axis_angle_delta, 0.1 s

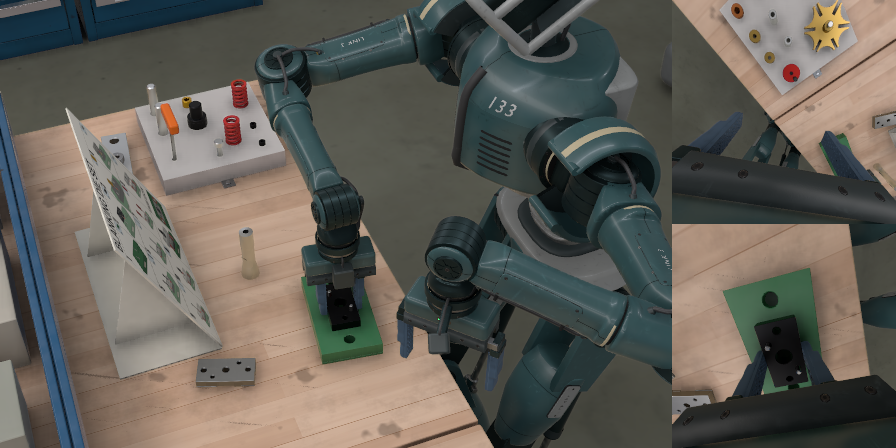R 368 20 40, 0 1 -100, -99 15 0, 47. L 338 360 245, -1 -2 -100, 66 -75 1, 110. Base. Camera 769 1204 1343, -24 -70 -67, -94 34 -3

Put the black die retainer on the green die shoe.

right gripper: 6.0
left position: 0.0 0.0 0.0
base: 0.0 0.0 0.0
